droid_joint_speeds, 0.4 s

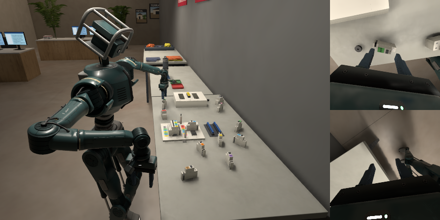R joints 109 91 -120 120 -96 81 -61, 330 -413 146, -1 -1 -100, -100 0 1, 58. L joints 90 111 -108 89 -89 71 -30, 217 647 101, 1 -1 -100, -14 -99 0, 58. Torso joints 486. Base. Camera 534 -1012 752, -17 89 -42, 98 18 0

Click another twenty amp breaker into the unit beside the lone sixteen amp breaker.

[0.00, 0.00, 0.00, 0.00, 0.00, 0.00, 0.00, 0.47, 0.00, 0.00, -0.01, -0.02, 0.01, -0.01, -0.01, 0.47, 0.000, 0.000, 0.000, 0.000]
